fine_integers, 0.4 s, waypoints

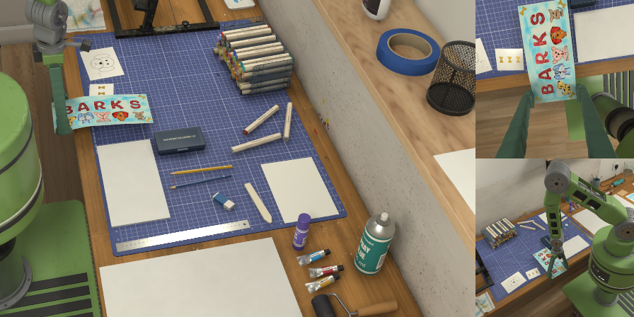R 332 -234 65, 0 0 -100, -100 1 0, 119. Camera -1093 -233 1306, 66 -24 -71, -27 -96 8
33168,-23420,6456,22115,-22301,47,11908

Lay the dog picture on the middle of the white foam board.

29579,-27435,6470,16642,-26588,44,10970
